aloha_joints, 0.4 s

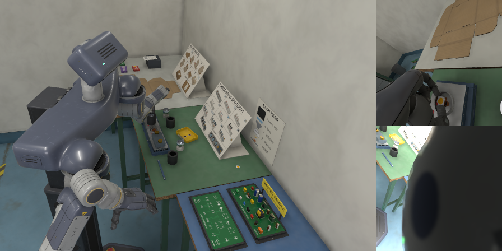R joints 98 64 -31 141 125 -108 0, 210 -230 367, 0 0 -100, 68 73 0, 96, tips 15 -12 123, 21 106 124, 4 106 125, -13 107 122, -28 104 102. L joints 95 54 -31 28 -12 -73 84, 11 797 45, 0 0 -100, 91 -41 0, 10, tips 18 -29 107, 18 -64 108, 6 -45 63, -10 -43 56, -22 -42 51. Torso joints 658. Base. Camera 400 -781 1106, -6 82 -57, 99 12 7
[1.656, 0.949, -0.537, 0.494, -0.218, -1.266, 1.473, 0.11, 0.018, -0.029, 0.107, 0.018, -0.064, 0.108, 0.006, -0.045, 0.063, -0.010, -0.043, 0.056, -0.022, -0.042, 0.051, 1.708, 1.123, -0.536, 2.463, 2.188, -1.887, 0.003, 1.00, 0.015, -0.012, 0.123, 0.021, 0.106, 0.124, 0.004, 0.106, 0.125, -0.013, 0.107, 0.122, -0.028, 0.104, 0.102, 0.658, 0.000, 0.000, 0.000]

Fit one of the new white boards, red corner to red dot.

[1.658, 0.940, -0.539, 0.486, -0.219, -1.241, 1.465, 0.00, 0.018, -0.035, 0.104, 0.019, -0.057, 0.105, 0.006, -0.045, 0.064, -0.011, -0.043, 0.056, -0.022, -0.042, 0.051, 1.708, 1.124, -0.535, 2.464, 2.189, -1.886, 0.005, 1.00, 0.015, -0.012, 0.123, 0.021, 0.106, 0.124, 0.004, 0.106, 0.125, -0.013, 0.107, 0.122, -0.028, 0.104, 0.102, 0.658, 0.000, 0.000, 0.000]
